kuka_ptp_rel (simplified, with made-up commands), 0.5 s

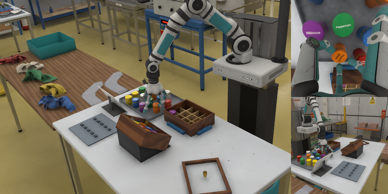R joints 33 38 108 0 34 -154, 482 -277 53, 0 0 -100, -51 86 0, 46, tips 0 -31 133, 112 -36 130, 18 25 133, -18 25 132, -111 -36 130. Torso joints 758. Base. Camera 1601 1039 1044, -55 -69 -48, -74 66 -10

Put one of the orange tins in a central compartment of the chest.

GRIP(34.0)
SET_thumb({thumb_x 0.0, thumb_y 6.7, thumb_z -0.7})
SET_middle({middle_x -4.2, middle_y -5.3, middle_z 0.1})
SET_ring({ring_x 3.4, ring_y -5.0, ring_z 0.1})
SET_little({little_x 0.8, little_y 0.7, little_z 0.9})
